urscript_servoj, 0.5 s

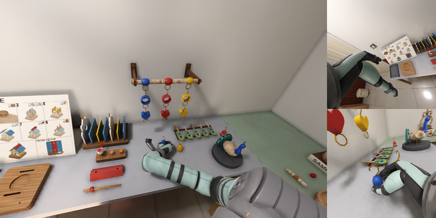R joints 12 31 -24 103 100 129 -66, 448 -407 21, 73 -41 -55, -49 -87 0, 25, tips 13 18 104, 17 54 105, 4 57 105. L joints 146 72 -76 86 157 -135 100, 392 201 634, 0 0 -100, -100 0 0, 81, tips 13 10 103, 18 -89 104, 3 -89 105. Torso joints 258. Base. Head -41 31. Camera 118 -60 601, 58 -57 -58, -66 -75 7
servoj([0.2070, 0.5448, -0.4228, 1.8031, 1.7426, 2.2469, -1.1480]) # right
rq_move(176) # right
set_thumb([0.013, 0.018, 0.104]) # right
set_index([0.017, 0.054, 0.105]) # right
set_middle([0.004, 0.057, 0.105]) # right
servoj([2.5460, 1.2585, -1.3250, 1.5044, 2.7364, -2.3608, 1.7375]) # left
rq_move(0) # left
set_thumb([0.013, 0.010, 0.103]) # left
set_index([0.018, -0.089, 0.104]) # left
set_middle([0.003, -0.089, 0.105]) # left
set_torso([0.258])
set_base([0.000, 0.000, 0.0000])
set_head([-0.7211, 0.5401])

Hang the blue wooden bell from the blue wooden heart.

servoj([0.2244, 0.5192, -0.3873, 1.8489, 1.6738, 2.3311, -1.2691]) # right
rq_move(227) # right
set_thumb([0.013, 0.028, 0.102]) # right
set_index([0.017, 0.049, 0.104]) # right
set_middle([0.004, 0.051, 0.104]) # right
set_head([-0.7193, 0.5402])
